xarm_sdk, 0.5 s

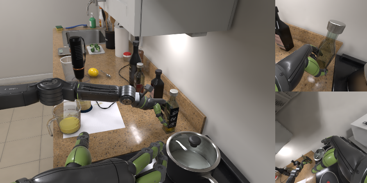R 491 -273 395, 48 81 -33, 86 -51 0, 96, tips 15 -12 123, 21 106 124, 4 106 125, -13 107 122, -28 104 102. L 816 113 60, 44 -59 -68, -81 -59 0, 55, tips 15 -13 125, 21 -79 126, 4 -85 125, -12 -76 122, -28 -69 109. Camera 436 -486 624, 30 80 -52, 94 -33 3
right.set_servo_cartesian([491.4, -272.6, 394.6, -179.7, -70.5, 59.3])
right.set_gripper_position(850)
right.move_thumb(15.0, -12.0, 123.1)
right.move_index(21.1, 105.6, 124.2)
right.move_middle(4.0, 106.3, 125.3)
right.move_ring(-12.5, 106.7, 121.6)
right.move_little(-28.1, 104.4, 102.2)
left.set_servo_cartesian([816.2, 113.4, 59.8, -179.9, -47.2, -53.8])
left.set_gripper_position(483)
left.move_thumb(15.2, -12.6, 124.5)
left.move_index(20.8, -79.2, 125.8)
left.move_middle(4.1, -85.1, 125.5)
left.move_ring(-12.5, -75.6, 121.8)
left.move_little(-27.8, -69.0, 109.4)

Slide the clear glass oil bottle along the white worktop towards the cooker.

right.set_servo_cartesian([491.5, -272.4, 394.7, -180.0, -70.5, 59.5])
left.set_servo_cartesian([816.4, 113.8, 59.7, -179.9, -47.2, -53.8])
left.set_gripper_position(335)
left.move_thumb(15.1, -16.5, 124.6)
left.move_index(20.9, -75.5, 125.8)
left.move_middle(4.1, -84.6, 124.7)
left.move_ring(-12.4, -75.3, 121.7)
left.move_little(-27.8, -77.6, 109.4)
